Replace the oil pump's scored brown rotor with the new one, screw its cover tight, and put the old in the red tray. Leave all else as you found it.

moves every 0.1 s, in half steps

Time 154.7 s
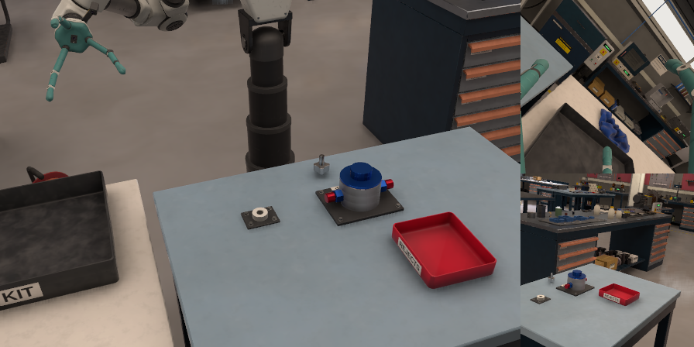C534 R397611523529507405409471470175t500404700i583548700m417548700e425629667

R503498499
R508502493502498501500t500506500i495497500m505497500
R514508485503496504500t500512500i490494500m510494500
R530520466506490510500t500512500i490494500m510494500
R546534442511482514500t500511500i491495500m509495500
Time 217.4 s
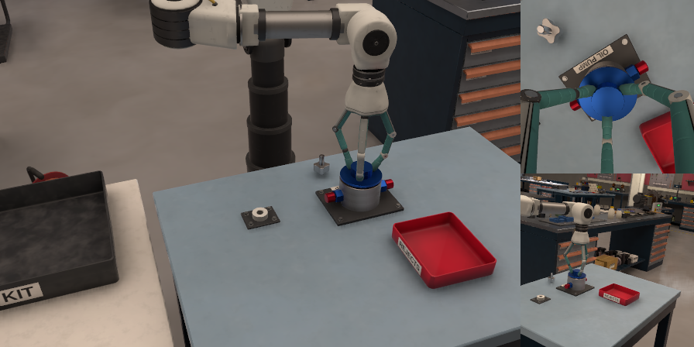C534 R547660487500600500579500439037t500476698i522512698m478512698e458581508

R503496504500354500500
R503496504500354500500e504484497
R503496504500356500500
R503496504500356500500
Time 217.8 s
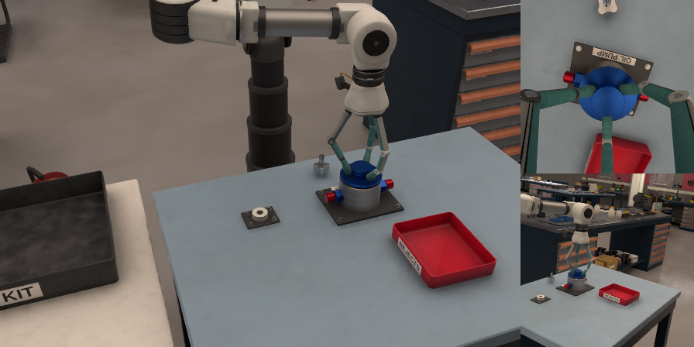C534 R547660487500600500599500513037t500476698i522512698m478512698e458578508

R503496504500356500500
R500496504500356500500e506484496
R500496504499356502500
R500496504499356502500
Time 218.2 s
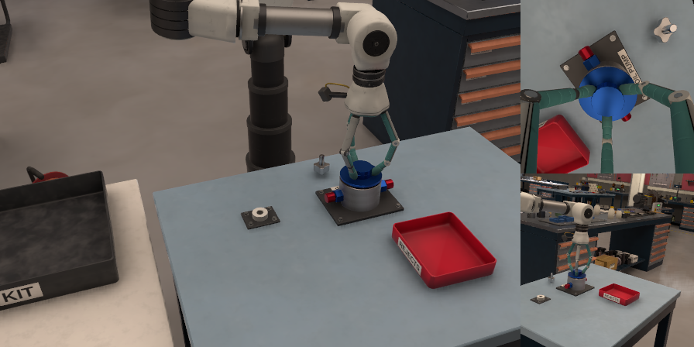C534 R547660487500600501561499579037t500476698i522512698m478512698e458576508

R501496503499354502500
R501496503500354500500e498488499
R501496503500354500500
R501494503500358500500i475487491m525490492
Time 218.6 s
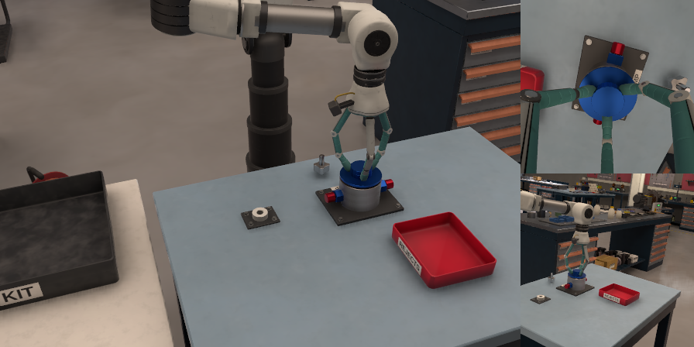C534 R547660487500600501487499599037t500476698i522512698m478513698e459574507

R501494503500366500500
R501494503498378499500e501488498
R501492503498398499500
R501490503498418499500
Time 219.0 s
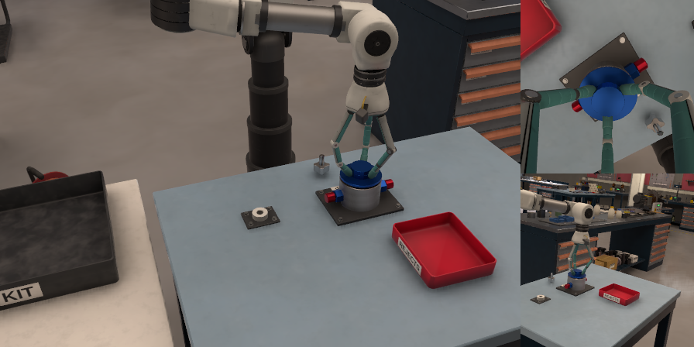C534 R547660487500600500427500568037t500476698i522513699m478513698e459573507

R501488503499444502500t500516495i476488491m524489492
R501486503500464500500
R501486503500480500500t500515496m523489492
Rt500515496i474487491m524488492
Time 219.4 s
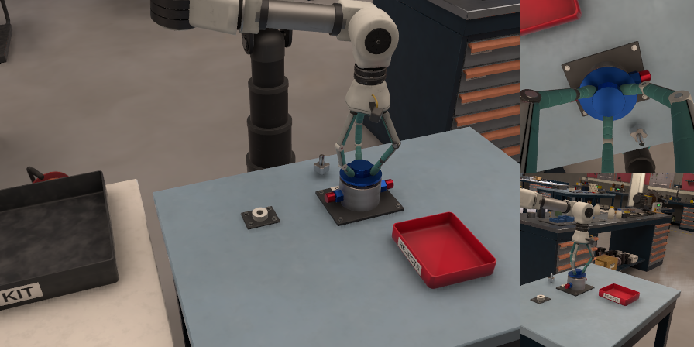C534 R547659487500600500412500548037t500476698i523513699m478514698e459572507

Rt500516496i473486490m525487491
hold
Ri474487491
Rt500515496i475488491m524489492
R500492504t500513496i477489492m522490493
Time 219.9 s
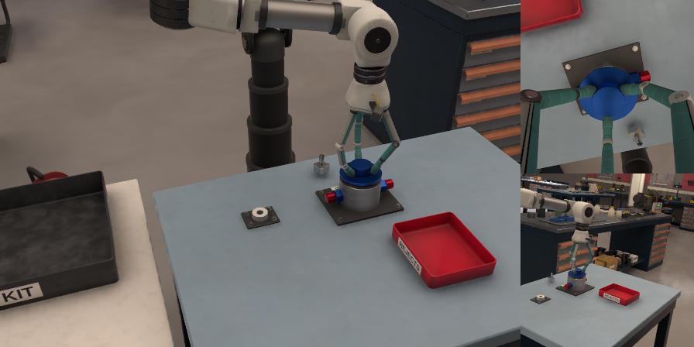C534 R547658487500600501411500546037t500476698i522513699m478513698e459572507

R500482504t500513497i478489493
R498468504t500512497m521490493
R488442503
R468426502i479490493m520491494
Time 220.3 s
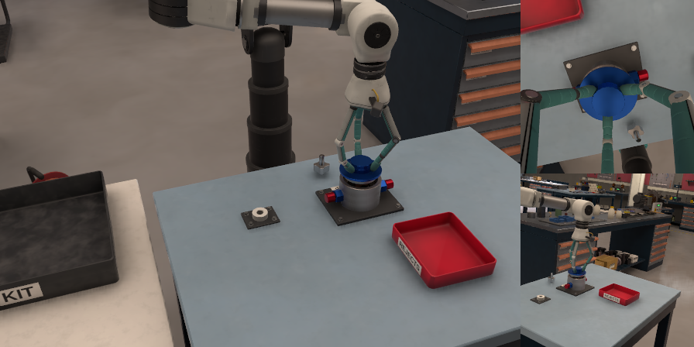C534 R547655487500600501411500546038t500476698i522513699m478513699e458570507

R433436501t500511497
R397458502i480490493e398474504
R373480501
R364494501
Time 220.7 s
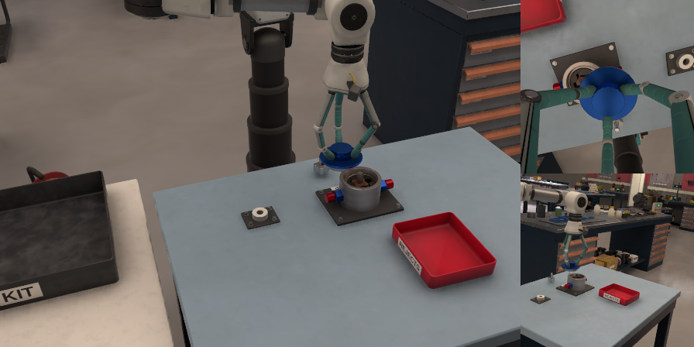C534 R537648487500600500411500546038t500476698i522513699m478514699e444566507

R373516501
R391544501499500502500
R426580502
R461606503e474550512
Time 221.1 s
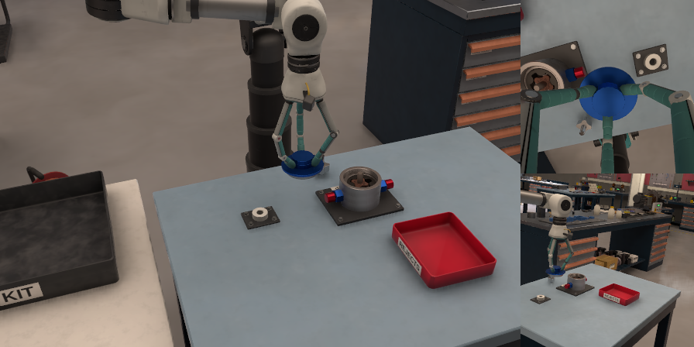C534 R517652486500600500411500546038t500476698i522513699m478514699e428569511

R487610505e497548505
R498600504
R500576504
R501550503
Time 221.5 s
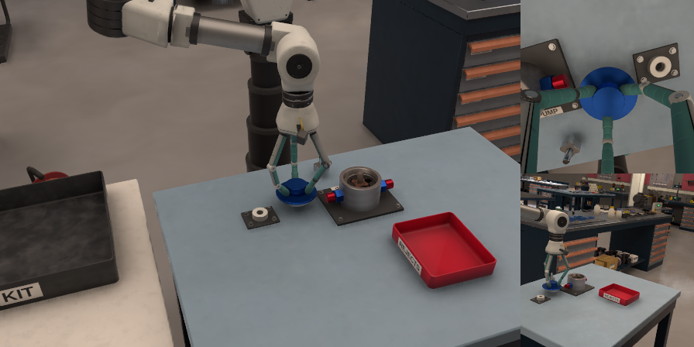C534 R513671486499600500411499546038t500476698i522513699m478514699e428576511

R501524503
hold
hold
Ri479491493m519492494
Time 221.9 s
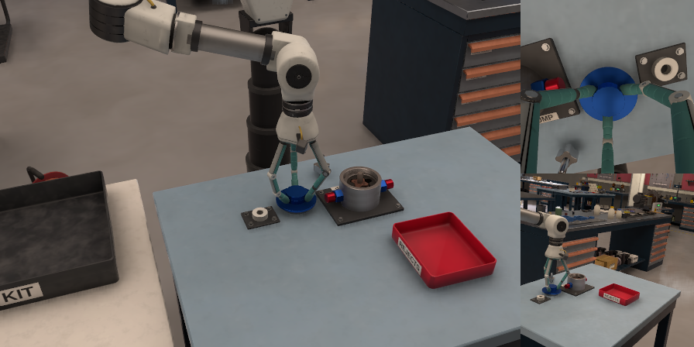C534 R513674486500600500411500546038t500476698i523513699m478514699e428578512

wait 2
R501498503t500505499i489496497m510496498
Rt500499500i500499500m500500501
Ri501500500m499500500
Rt500499500i501501500m499501500
R501496503t500499500i501501500m498501500
R501494503t500498500i502502500m498502500
R501484503t500494500i505503500m494503500
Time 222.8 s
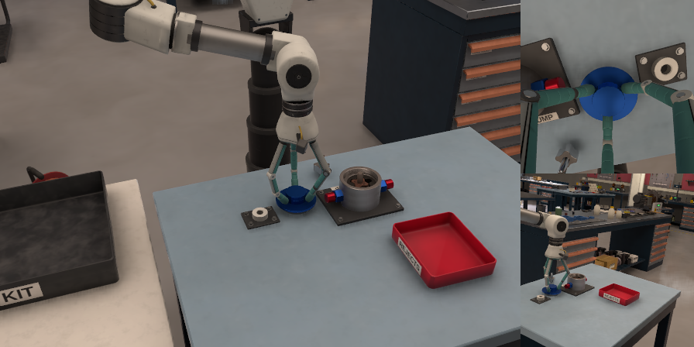C534 R513674486500600500411500546043t500473698i525514699m476515699e428578512

R501470503t500494501
R501444503t500495501
R503418504
R514396502500502500500
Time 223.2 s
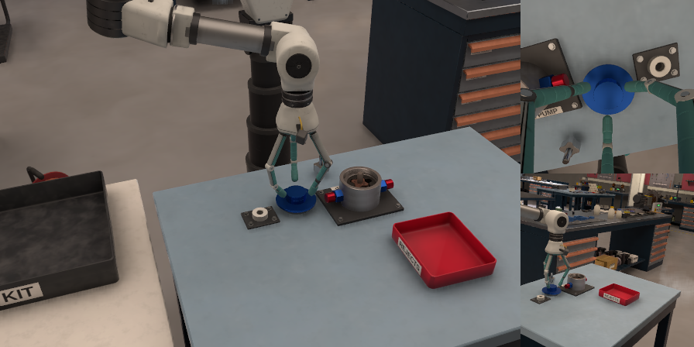C534 R513667486500600500411500546055t500466699i530517699m470518699e427575511

R531388504t500499500e515450492
R567410503500506500500e553460483
R599440506500508500500e584470478
R624470506500510500500
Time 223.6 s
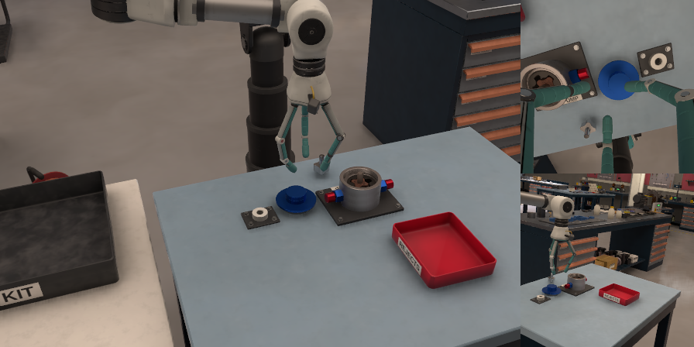C534 R521653486500600500412500548056t500466699i530517699m470518699e433568509

R634488507500510500500
R629502504500510500500
R613516505500510500500
R580524505
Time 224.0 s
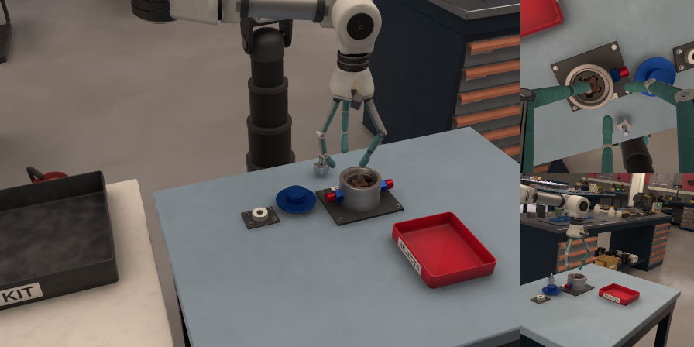C534 R539652487500600500415500552056t500466699i530517699m470518699e453569507

R547528505
R521520503498502499500
hold
hold
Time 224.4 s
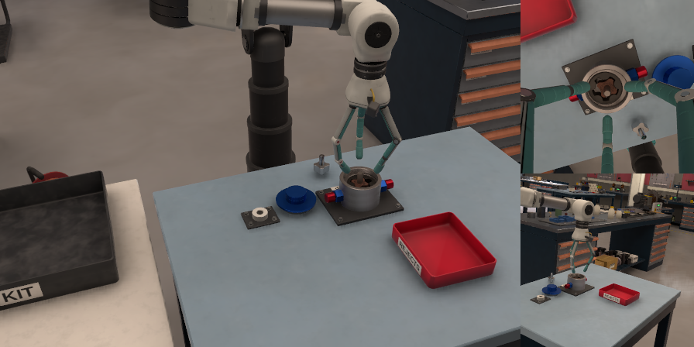C534 R547656487500600500416500554056t500466699i530517699m470518699e458571507

hold
hold
R501500503t500505500i496498500m503498500
R501502503
R501506503t500505500i496498500m503498500
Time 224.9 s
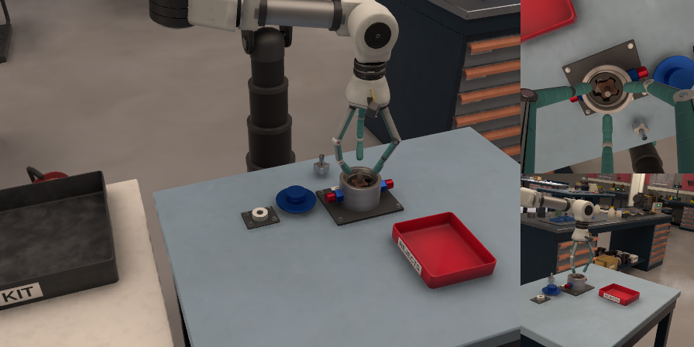C534 R547656487500600500416500554052t500468699i528516699m472517699e458572507

R503510504t500505500i496498500m503498500
R503512504i496498500m503498500
R503516504t500504500i496498500m503498500
R501518503t500504500i497498500m503498500
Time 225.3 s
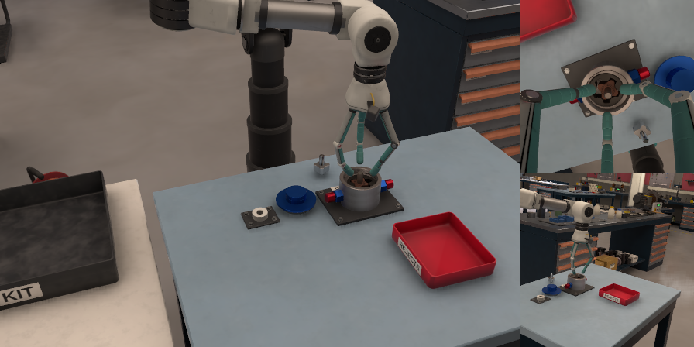C534 R547659487500600500416500554040t500475699i523513699m476514699e459573507

R501518503t500504500i497498500m503498500
R501518503t500504500i497498500m503498500
R501518503t500504500i497498500m503498500
R501516503t500504500i497498500m503498500
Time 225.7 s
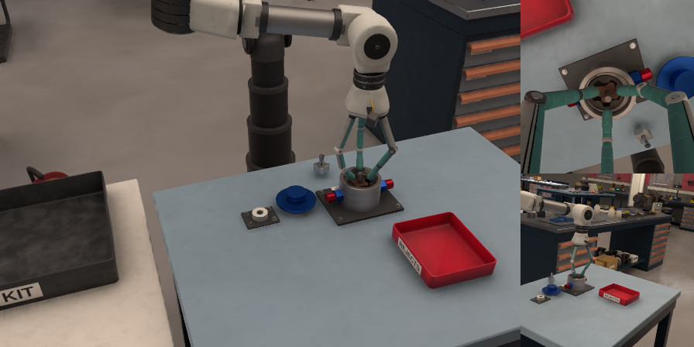C534 R547662487500600500416500554030t500480699i519511699m480512699e459574507

R501514503t500504500i497498500m503498500
R501510503t500504500i497498500m503498500
R501506503t500504500i497498500m503498500
R501504503t500504500i497498500m503498500
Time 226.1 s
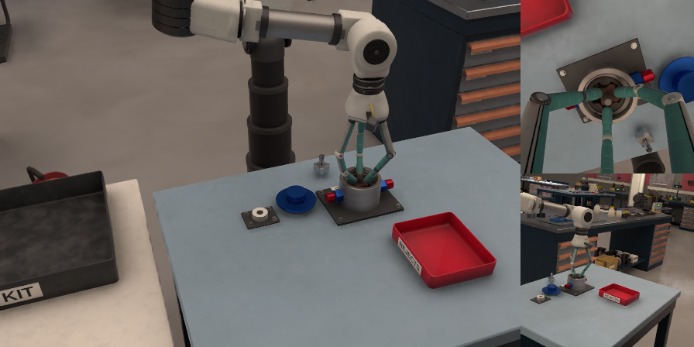C534 R547664487500600500416500554020t500486699i515508699m484509699e459576508

Rt500504500i497498500m503498500
Rt500504500i497498500m503499500
Rt500504500i497498500m503499500
Rt500499500i497498500m503498500
